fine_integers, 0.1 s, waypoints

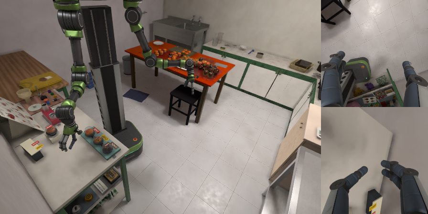R 522 -504 147, 41 -46 -79, 47 -63 62, 30, tips 0 -24 146, 12 23 147, -12 23 147. L 439 592 168, 3 2 -100, 96 -28 2, 126, tips 0 75 145, 12 -74 147, -12 -74 147. Base. Camera 1349 -441 1022, -61 47 -63, 58 82 5
52218,-50412,14729,23691,8147,3361,3011,0,-2407,14552,1152,2290,14652,-1151,2339,14702,43893,59161,16825,25123,18781,488,12610,0,7518,14543,1151,-7409,14653,-1152,-7409,14653,0,0,0

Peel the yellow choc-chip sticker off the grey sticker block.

52236,-50360,14666,23724,8158,3261,2992,0,-2444,14560,1151,2298,14646,-1152,2309,14694,43929,59208,16772,25124,18777,503,12610,0,7519,14542,1152,-7410,14652,-1152,-7410,14652,-594,-196,-454
